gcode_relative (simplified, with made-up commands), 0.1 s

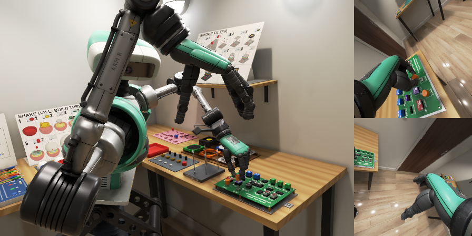R 299 -434 383, 0 -1 -100, 100 0 0, 96, tips 15 -12 123, 21 106 124, 4 106 125, -13 107 122, -28 104 102. L 442 -57 79, 4 -5 -100, -58 81 -6, 4, tips 15 -34 124, 16 -62 125, 7 -44 67, -10 -42 59, -21 -41 54. Base. Camera 216 -901 486, 4 98 -21, 99 -6 -9

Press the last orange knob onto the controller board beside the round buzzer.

T2 G91 G1 X-0.1 Y-0.7 Z-3.1 A0.0 B0.0 C0.0 S0.0
